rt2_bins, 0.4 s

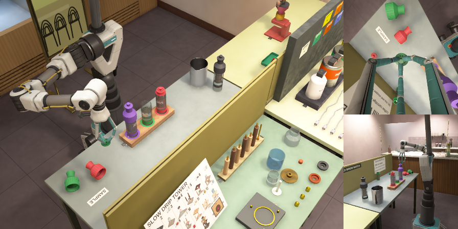R 497 -409 232, 8 -8 -99, -39 92 -10, 8, tips 0 -9 199, 9 6 199, -10 6 199. Base. Camera 1442 -987 1546, -46 50 -73, 74 67 -1

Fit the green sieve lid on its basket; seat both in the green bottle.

0 179 181 120 129 129 135 255 128 128 128 128 128 128 128 128 128 128 128 128
